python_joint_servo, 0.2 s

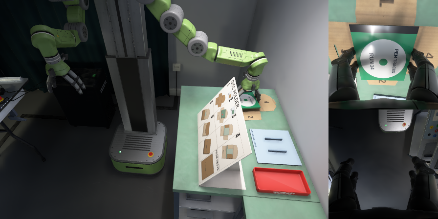R joints -6 -56 89 84 107 163 23, 350 -168 1073, 0 0 -100, 0 100 0, 126, tips 18 -74 147, 18 74 147, -18 74 147, -18 -74 147. L joints 87 39 -4 47 149 99 -17, 110 726 851, -1 -1 -100, -17 99 -1, 120, tips 18 69 148, 18 -68 148, -18 -68 148, -18 68 148. Torso joints 842. Base. Camera 1059 400 1677, -70 -11 -70, -12 99 -4
right.servo_j([-0.099, -0.976, 1.558, 1.473, 1.866, 2.841, 0.394])
right.gripper.move(0.126)
right.move_thumb(0.018, -0.074, 0.147)
right.move_index(0.018, 0.074, 0.147)
right.move_middle(-0.018, 0.074, 0.147)
right.move_ring(-0.018, -0.074, 0.147)
left.servo_j([1.514, 0.679, -0.063, 0.819, 2.605, 1.734, -0.305])
left.gripper.move(0.120)
left.move_thumb(0.018, 0.069, 0.148)
left.move_index(0.018, -0.068, 0.148)
left.move_middle(-0.018, -0.068, 0.148)
left.move_ring(-0.018, 0.068, 0.148)
torso.move(0.842)
base.move(0.000, 0.000, 0.000)

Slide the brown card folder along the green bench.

right.servo_j([-0.098, -0.976, 1.558, 1.473, 1.866, 2.841, 0.393])
left.servo_j([1.515, 0.685, -0.074, 0.804, 2.622, 1.699, -0.292])
left.gripper.move(0.105)
left.move_thumb(0.018, 0.055, 0.151)
left.move_index(0.018, -0.046, 0.152)
left.move_middle(-0.018, -0.046, 0.151)
left.move_ring(-0.018, 0.047, 0.152)
